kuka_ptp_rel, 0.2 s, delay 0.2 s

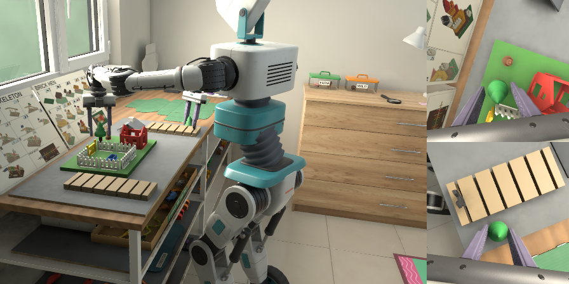R joints 68 39 -77 74 -96 78 -56, 547 -220 26, 0 21 -98, 100 -3 0, 47. L joints 79 28 -79 51 79 -88 -9, 613 273 77, 0 0 -100, -53 -85 -1, 62. Torso joints 339. Base. Camera -758 1230 641, 58 -74 -34, -77 -63 5

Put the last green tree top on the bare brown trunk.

R: PTP_REL {A1 0.49, A2 0.31, A3 0.18, A4 0.62, A5 0.20, A6 0.60, A7 0.35}
R: GRIP(36.8)
L: PTP_REL {A1 0.78, A2 0.35, A3 0.34, A4 0.75, A5 0.12, A6 -1.08, A7 0.32}
